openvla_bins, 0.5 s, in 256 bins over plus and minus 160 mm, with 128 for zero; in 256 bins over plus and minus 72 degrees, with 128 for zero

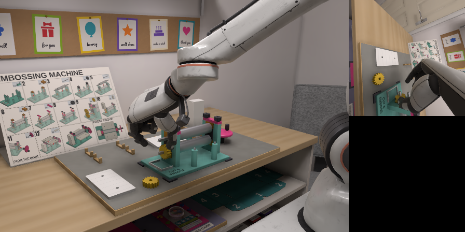R -50 73 863, 13 68 72, -96 -8 25, 32, tips 21 29 177, 22 103 178, 9 62 105, -14 57 93, -30 55 85. Base. Camera 415, 2 -96 -27

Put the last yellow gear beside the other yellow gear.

127 125 121 118 114 127 60 128 128 128 128 128 128 128 128 128 128 128 128 128 128 128 128 128 128
